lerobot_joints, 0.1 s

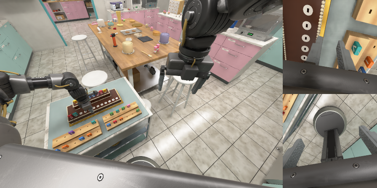R joints 156 9 -127 122 -34 44 -156, 377 -86 499, 0 0 -100, 0 -100 0, 110. L joints 85 60 -112 103 -64 -9 80, 442 435 121, 0 0 -100, -79 -62 0, 29. Torso joints 856. Camera 126 11 748, 64 9 -77, 13 -99 0
{"right_j1.pos": 156.0, "right_j2.pos": 8.5, "right_j3.pos": -126.7, "right_j4.pos": 122.2, "right_j5.pos": -34.4, "right_j6.pos": 43.9, "right_j7.pos": -155.7, "right_grip.pos": 100, "left_j1.pos": 84.8, "left_j2.pos": 59.6, "left_j3.pos": -112.3, "left_j4.pos": 103.2, "left_j5.pos": -64.4, "left_j6.pos": -8.6, "left_j7.pos": 80.2, "left_grip.pos": 26, "t1.pos": 856.3}

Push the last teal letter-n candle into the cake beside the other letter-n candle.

{"right_j1.pos": 155.9, "right_j2.pos": 8.6, "right_j3.pos": -126.8, "right_j4.pos": 122.2, "right_j5.pos": -34.4, "right_j6.pos": 43.8, "right_j7.pos": -155.7, "right_grip.pos": 100, "left_j1.pos": 83.5, "left_j2.pos": 52.2, "left_j3.pos": -110.6, "left_j4.pos": 104.4, "left_j5.pos": -65.9, "left_j6.pos": -10.0, "left_j7.pos": 88.7, "left_grip.pos": 26, "t1.pos": 856.9}
